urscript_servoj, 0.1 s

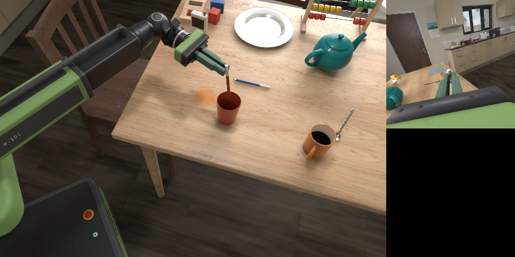R joints -19 171 -83 -84 89, 810 -11 230, 41 -90 -12, -91 -42 0, 8. Torso joints 511. Camera 445 -533 924, 24 47 -85, 89 -46 -1
servoj([-0.3242, 0.171, -1.4512, -1.4674, 1.5581])
rq_move(235)
set_torso([0.511])

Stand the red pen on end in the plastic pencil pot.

servoj([-0.3195, 0.171, -1.4256, -1.4635, 1.5535])
rq_move(255)
